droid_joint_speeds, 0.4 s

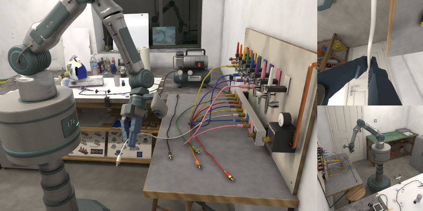R joints 7 46 112 113 -46 -7, 505 -224 925, -8 -66 -75, 87 -41 27, 2. Torso joints 266. Base. Camera 715 -916 1363, -14 91 -38, 99 13 -4

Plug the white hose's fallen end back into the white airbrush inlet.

[0.29, -0.31, 0.06, 0.16, 0.39, -1.18, 1.00, 0.000, 0.000, 0.000, 0.000]
